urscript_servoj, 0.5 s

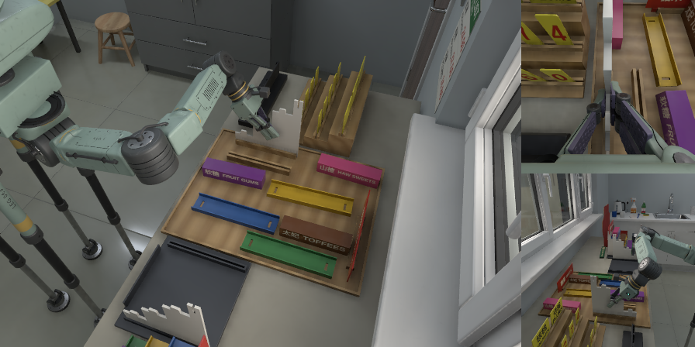R joints 16 108 -88 110 -111 90 97, 728 295 86, 62 -2 -79, -3 -100 0, 5. Torso joints 618. Base. Camera 954 -521 897, -20 61 -76, 95 30 0
servoj([0.2824, 1.8782, -1.5381, 1.9218, -1.9337, 1.5705, 1.6904])
rq_move(245)
set_torso([0.618])
set_base([0.000, 0.000, 0.0000])

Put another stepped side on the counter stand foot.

servoj([0.2859, 1.9032, -1.5020, 1.9048, -1.8991, 1.5872, 1.6643])
rq_move(255)
